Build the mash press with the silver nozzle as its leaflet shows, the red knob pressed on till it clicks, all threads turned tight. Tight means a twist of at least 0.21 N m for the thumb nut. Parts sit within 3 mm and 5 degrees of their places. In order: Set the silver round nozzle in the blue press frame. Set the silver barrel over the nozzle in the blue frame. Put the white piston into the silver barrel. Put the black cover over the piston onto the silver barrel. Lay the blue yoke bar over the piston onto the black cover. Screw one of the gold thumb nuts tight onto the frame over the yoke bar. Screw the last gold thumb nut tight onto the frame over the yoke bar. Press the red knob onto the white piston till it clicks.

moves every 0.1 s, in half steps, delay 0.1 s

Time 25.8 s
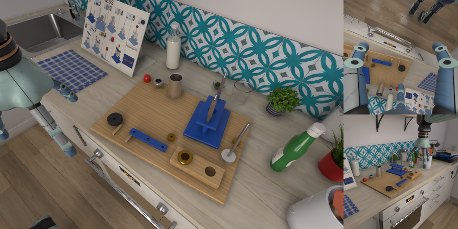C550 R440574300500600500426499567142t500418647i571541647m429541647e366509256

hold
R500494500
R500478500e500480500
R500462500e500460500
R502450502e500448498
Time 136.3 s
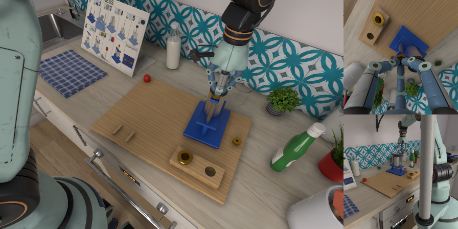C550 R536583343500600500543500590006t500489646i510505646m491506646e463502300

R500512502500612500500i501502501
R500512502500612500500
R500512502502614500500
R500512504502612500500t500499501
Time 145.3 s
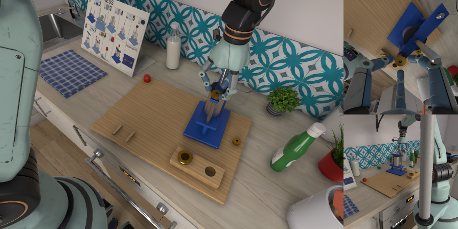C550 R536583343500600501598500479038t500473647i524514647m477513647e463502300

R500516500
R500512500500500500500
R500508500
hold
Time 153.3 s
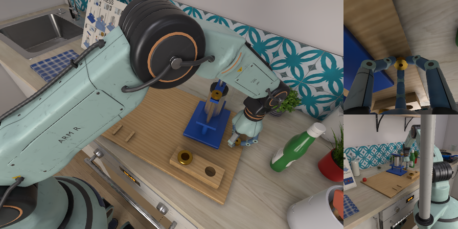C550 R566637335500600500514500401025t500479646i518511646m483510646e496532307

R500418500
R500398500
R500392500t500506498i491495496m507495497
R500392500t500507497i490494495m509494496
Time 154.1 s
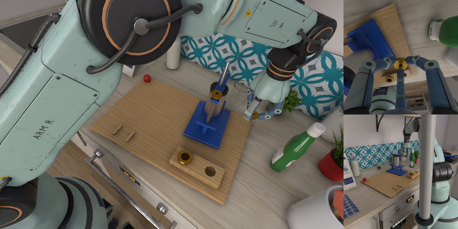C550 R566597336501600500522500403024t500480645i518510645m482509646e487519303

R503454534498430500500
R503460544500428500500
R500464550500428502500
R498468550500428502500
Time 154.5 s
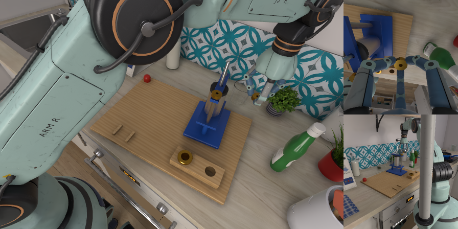C550 R566587344500600500568500427024t500480645i518510645m482510646e488521306

R496466552500428500500
R492466550500428500500
R486464549500428500500
R483466545500428502500
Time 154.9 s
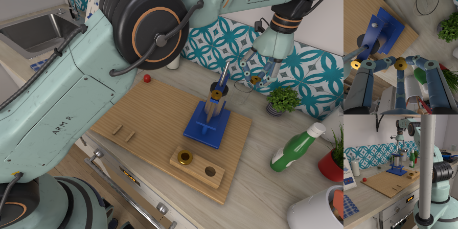C550 R565579355500600500596500473025t500480645i518510645m482510646e490527312

R477464540500428502500
R471464538500428500500
R463464533500428500500
R460464527500428502500
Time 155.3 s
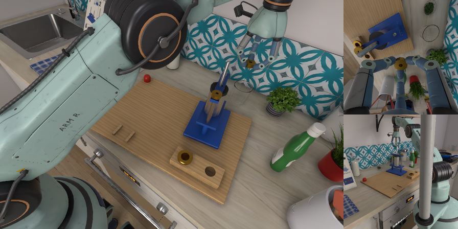C550 R559571364501600500596500527025t500479645i518510645m482510646e490531317

R456468527500428502500
R456478523500432500500
R462512519500452500500
R473546512500472502500
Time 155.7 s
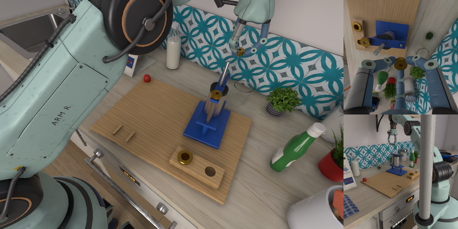C550 R550566369501600500571500571025t500479645i518510645m482510646e484526319

R487554507
R496542502
R500524498
R500508498
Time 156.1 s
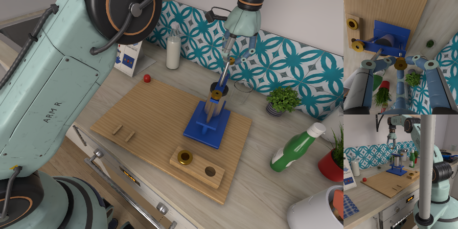C550 R548576370499600500565501576025t500479645i518510645m482510646e480522318

Rt500507498i492495497m508495496
Rt500508497i491494496m510494495
hold
Ri490494495
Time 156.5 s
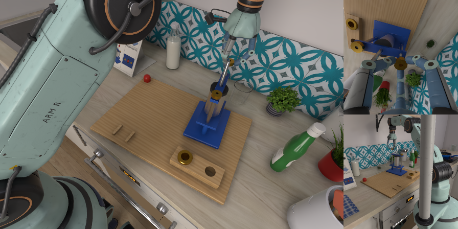C550 R548577370500600500565500576025t500479646i518510645m483510645e480521318

hold
hold
R500502500500498498500
R500506500
R500510500502500500500
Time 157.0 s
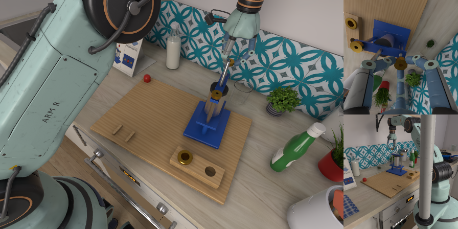C550 R548577370500600500565500576025t500479646i518510645m483510645e480521317

R500510500
R502510500
R500510500
R500512500
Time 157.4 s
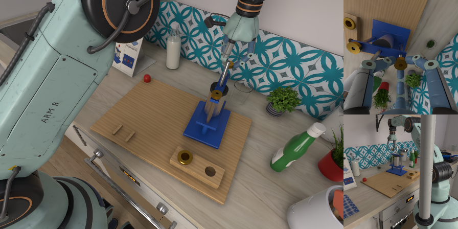C550 R548580370500600501565499576025t500479646i518510645m483510645e479521317

R500510500
R500510500
R500510500
R502510500
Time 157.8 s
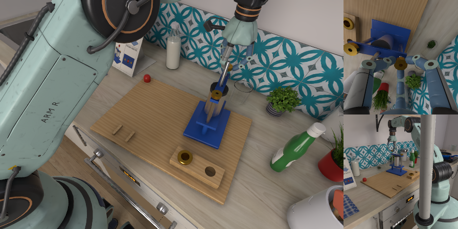C550 R548582370500600501565499576025t500479646i518510645m483510645e479521317

R502510500
R500510500
R500510500
R500510500
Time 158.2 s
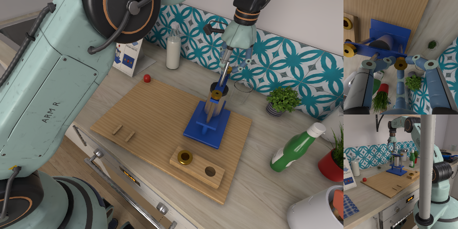C550 R548584370500600501565499576025t500479646i518510645m483510645e480521317

R500512500
R500508500t500509496i489495495m509493495
hold
R500500500
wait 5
R500500500500542500500
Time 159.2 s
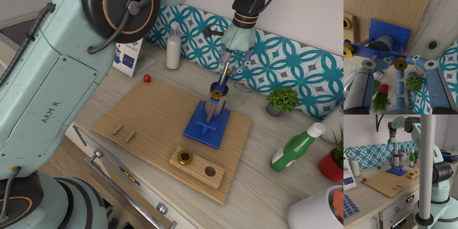C550 R548586370500600501565499576024t500480645i518510645m483509645e480521317

R500500500500586500500
R500502500500602500500
R498502500500602500500
R498502500502602500500
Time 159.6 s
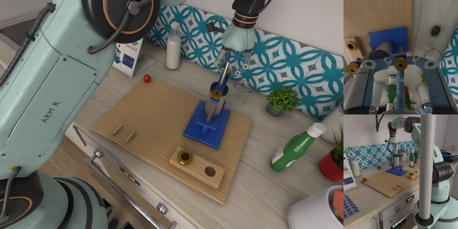C550 R548586370500600500593500536024t500480645i518510645m483509645e480521317

R500502502502602500500
R500502502500602500500
R500502502500594500500
R500502500500558500500
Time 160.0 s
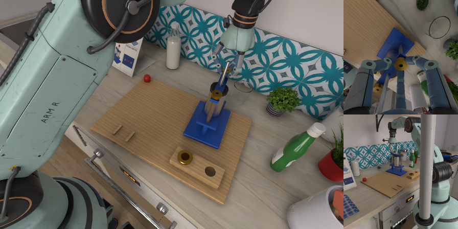C550 R548586370500600500588500453024t500480645i518510645m482510645e479521317

R500502500500522500500
hold
hold
R500494502t500506498i492495497m507495497
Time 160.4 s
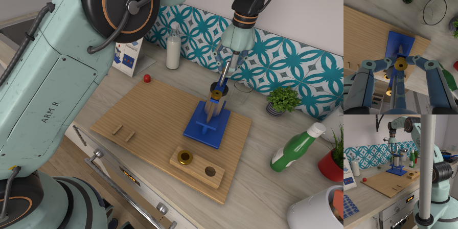C550 R548586370500600500578500438024t500480645i518510645m483510645e479521317

R500486502t500502499i497498499m502498499
R500476502t500499500i501500500m499500500
R500468500t500497500i503501500m498501500
R500480500i503502500
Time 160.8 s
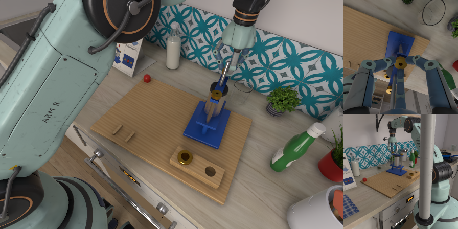C550 R548583371500600500578500438025t500480645i518510646m481510646e479521317

R500494500t500496500i503502500m497503500
Rt500497501i502502501
Ri502501501m498502501
R500500500498494500500t500504501i497498501m504498501
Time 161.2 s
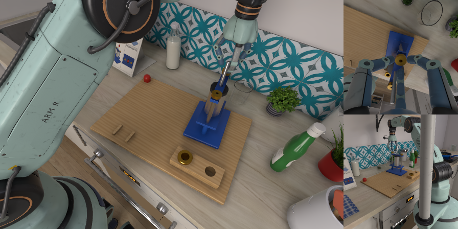C550 R548581371500600500578500438033t500475646i521512646m479512646e479521317

R500500500498458500500t500511500i490494500m509495500
R500500500500418500500t500512500i490494500m511494500
R500500500500402500500t500502499i497498498m504498498
R500500500500400500500t500508496i489493494m512493494
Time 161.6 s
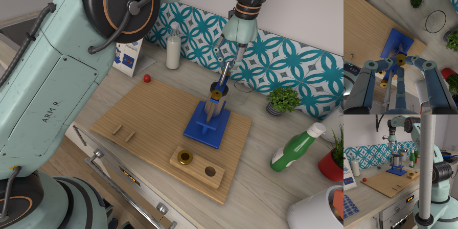C550 R548581371500600500594500466017t500484647i515508647m485509647e479521317

R500500500498396502500t500503499i496498498m504498498
R500500500498396502500t500511496i488493494m511493494
R500502500500400500500t500514493i483491489m516490489
R500502500500406500500t500516491i481489486m519489486
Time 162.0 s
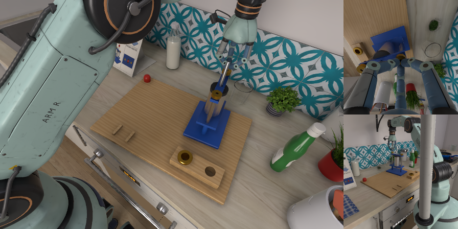C550 R548581371500600500592500540001t500490644i507504643m493504643e480521318

R500500500500440500500t500495503i505504504m495504504
Rt500497502i503502503m497502503
Rt500495502i505503503m495503503
R500500500500494500500t500503499i497498498m503498498
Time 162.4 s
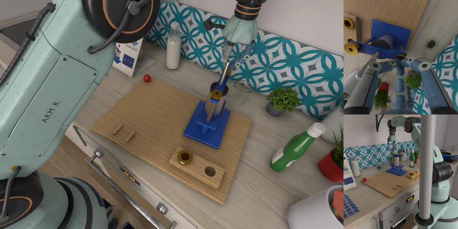C550 R548581371500600500565500576003t500490645i508504644m492504644e479521317

R500500500500458500500t500501499i498499499m502499499
R500500500500422500500t500507497i491495495m509495495
R500500498498406500500t500511494i486492491m514492491
R500500500498402500500
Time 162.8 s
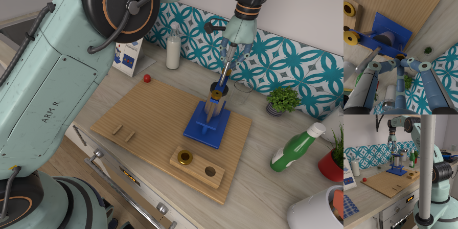C550 R548581371500600500531499595000t500492644i506503644m494503644e479521317

R500500500500398502500t500504498i494497497m506497497
R500500500500402502500t500498501i502501501m498501501
R500502500500402500500t500498501
R500502500500400500500t500497501i502502501m497502501
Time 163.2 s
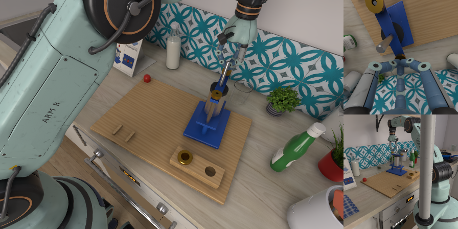C550 R548581370500600500466500594000t500491644i507503644m494503644e480521317

R500500500498400500500t500501499i498499499m502499499
R500500500498398500500t500506497i492496496m508496496
R500500500500400500500t500510495i488494493m512493493
R500502500500406500500i489494493m511494493
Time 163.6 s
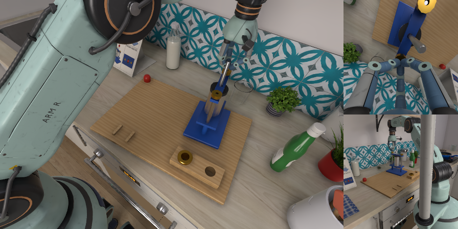C550 R548581371500600500407500537000t500492644i506503644m494503644e480521318

R500510500500442500500t500502500i496499499m504498499
R500516500500486500500t500498501i501501501m499501501
R500512500500544500500
R500508500500588500500t500497502i504502502m496502502
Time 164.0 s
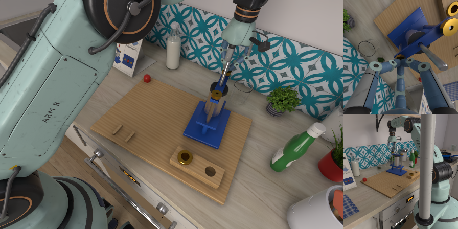C550 R548583371500600500400500504000t500492645i507504645m493503645e480521318

R500508500500606500500t500497502
R500508500500612500500t500498501i500501500m500500501
R500508500500612500500t500502499i495498498m505498498
R500508498500612500500m505497498
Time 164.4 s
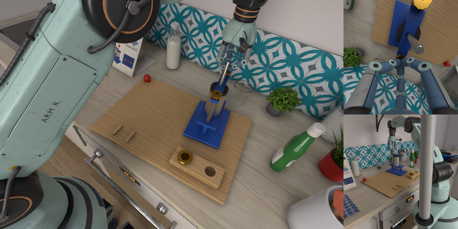C550 R548583371501600500428500569001t500491645i508504645m493504645e479521318

R500508498500610500500
R500508500502612500500m503498498
R500508500502612500500
R500508500500612502500t500501500i497499499m502499499
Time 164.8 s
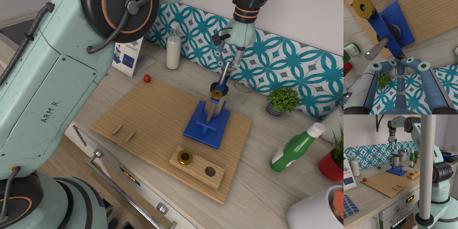C550 R548583370501600500501500600000t500492644i507503644m494504645e479521317

R500508502500612502500
R502508502500610500500
R500508502500610500500i497500499
R500508502500610500500m502499499
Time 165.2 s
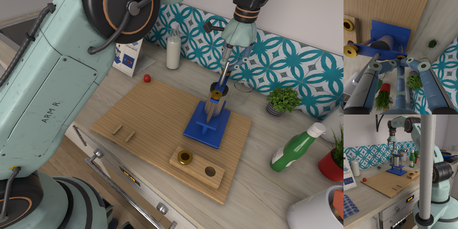C550 R548583370500600500581500559000t500492644i507503645m494504645e480521318

R500508500502612500500t500500501i498500499m501499499
R500508500502612500500i498500500
R502508500500610500500t500499501m501499500
R502508502500612500500i499500500m500499500
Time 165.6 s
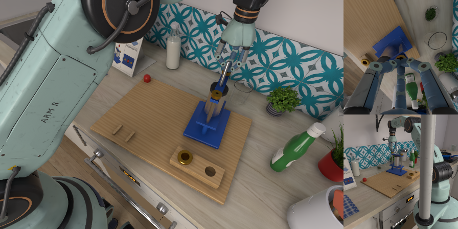C550 R548583370500600500598500482000t500492645i507504645m493504645e480521317

R502508502500614500500t500498501
R500508502500612500500i500501500m499500500
R500508502500610500500t500498501i501501501m499500501
R502508502500610500500
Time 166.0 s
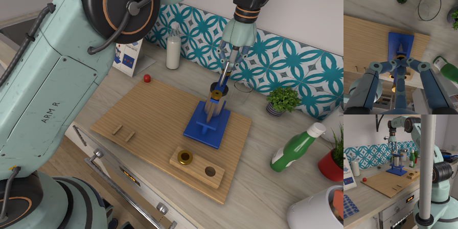C550 R548583370500600500561500421000t500492645i507503645m493504645e480521317

R502508500500612500500m499500501
R502508500500614500500t500498501
R500508500500610500500m498500501
R500508500500606500500t500498501i501502501
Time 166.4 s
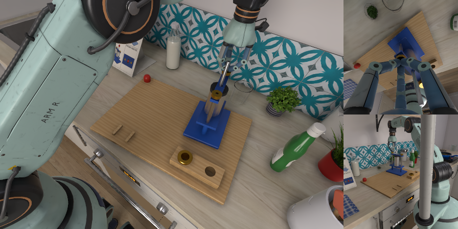C550 R548583370500600500485500401001t500491645i508503645m493505645e480521317

R500508500500566500500
Rm498501501
hold
hold
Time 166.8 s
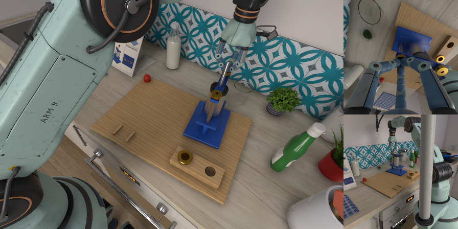C550 R548583370500600501440501420001t500491645i508503645m493504645e479521317

R500498500
R500490500498494500500
R502490500498456500500
R500496500500414502500t500499501i501501501m498501501
R500500500500400502500
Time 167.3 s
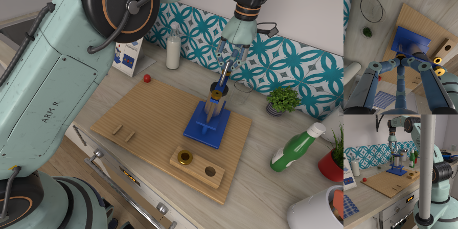C550 R548581370500600500459500409004t500489646i509505646m492505646e480521317

R500500500500434500500
R500500500500478500500
hold
R500500500500500500500
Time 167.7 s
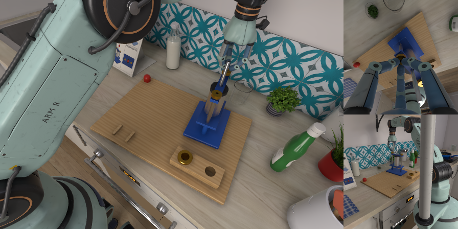C550 R548581370500600500497500400007t500489647i509505647m490506647e480521317

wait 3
R502500500
R502500500500470500500
R500500500500426500500
R500500500500402500500
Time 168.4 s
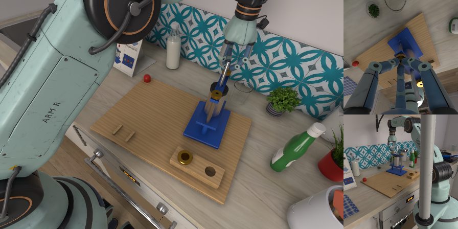C550 R548581371500600500506500400007t500489647i509505647m490506647e480521318

R500500500500396500500
R500500498500394500500
R500500498500394500500
R500500500498396500500
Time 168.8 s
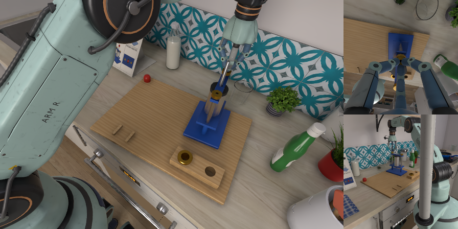C550 R548581370500600500573500432007t500489647i509505647m490506647e479521317

R500500500498396502500
R500500500500396502500
R500502500500396500500
R500500500500396500500
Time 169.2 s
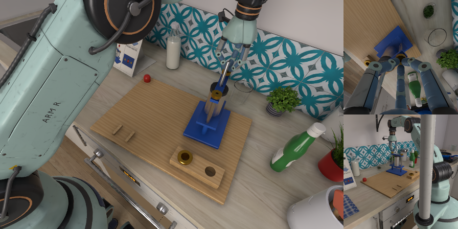C550 R548581370500600500600500504007t500489647i509505647m490506647e480521317

R500500500500394500500
R500500500500396500500
R500500500498398500500
R500500500498394500500
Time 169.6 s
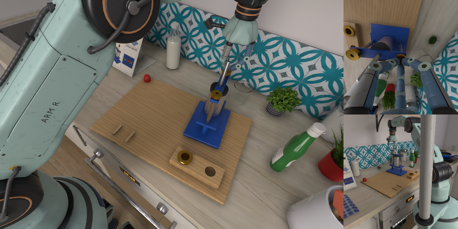C550 R548581370500600501568499574007t500489647i509505647m490506647e479521317

R500500500500396502500
R500500500500396502500
R500500500500396500500
R500500500500394500500
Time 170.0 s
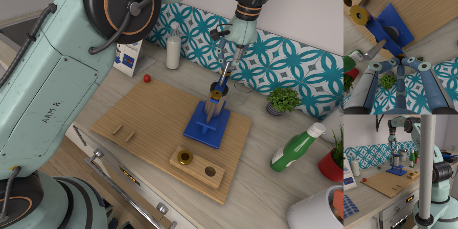C550 R548581370500600500496500600007t500489647i509505647m490506647e480521317

R500500500500396500500
R500502500498396500500
R500500500498394500500
R500500502500396500500
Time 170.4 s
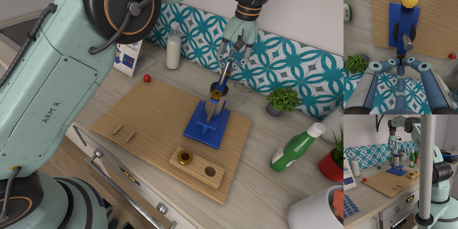C550 R548581370500600500425500566007t500489647i509506647m490506647e480521317

R500500500500396500500
R500500500500396500500
R500500500500396500500
R500508500500428500500
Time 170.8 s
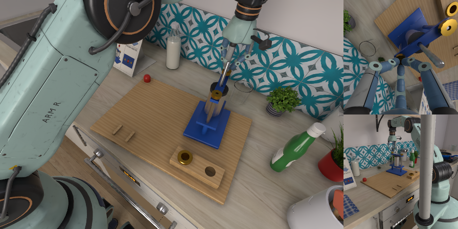C550 R548581370500600500400500494007t500489647i509506647m490506647e480521318

R500520500
R500518500500526500500
R500516500500576500500i501500500
R500516500500604502500
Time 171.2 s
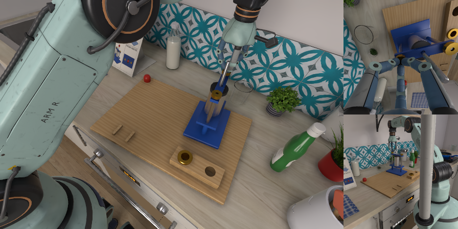C550 R548582370501600500405501470006t500488647i509505647m490506646e480521317

R500514500500612502500i501501500
R500514500500612502500
R500514500500610502500
R500514500500612502500
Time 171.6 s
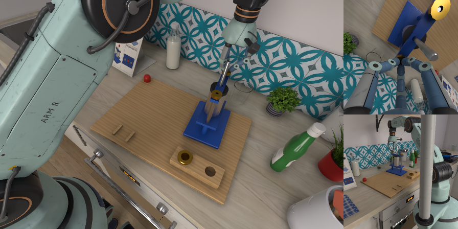C550 R548582370501600501412500547007t500489646i510505646m491506646e479521317

R498514500500612502500i501501501m499499501
R498514500500612502500
R498514502500614502500
R500514502500612502500
